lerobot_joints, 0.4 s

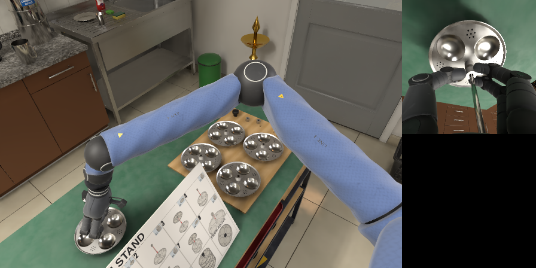R joints 110 2 -110 87 -56 17 45, 785 270 53, 9 26 -96, -72 69 12, 8, tips 0 -17 159, 15 17 159, -15 10 161. Torso joints 570. Base. Camera 175 240 894, 62 -40 -68, -58 -81 -4
{"j1.pos": 110.4, "j2.pos": 1.9, "j3.pos": -109.5, "j4.pos": 86.6, "j5.pos": -56.0, "j6.pos": 16.9, "j7.pos": 44.7, "grip.pos": 5, "thumb_x.pos": 0.0, "thumb_y.pos": -17.0, "thumb_z.pos": 158.6, "index_x.pos": 15.2, "index_y.pos": 17.4, "index_z.pos": 159.0, "middle_x.pos": -15.2, "middle_y.pos": 10.2, "middle_z.pos": 160.7, "t1.pos": 570.1, "forward.pos": 0.0, "left.pos": 0.0, "turn_left.pos": 0.0}

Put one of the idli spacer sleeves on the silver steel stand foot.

{"j1.pos": 110.3, "j2.pos": 2.0, "j3.pos": -109.5, "j4.pos": 86.9, "j5.pos": -55.9, "j6.pos": 16.4, "j7.pos": 44.8, "grip.pos": 21, "thumb_x.pos": 0.0, "thumb_y.pos": -27.0, "thumb_z.pos": 159.1, "index_x.pos": 15.2, "index_y.pos": 26.0, "index_z.pos": 160.0, "middle_x.pos": -15.2, "middle_y.pos": 28.8, "middle_z.pos": 159.8, "t1.pos": 570.1, "forward.pos": 0.0, "left.pos": 0.1, "turn_left.pos": 0.0}
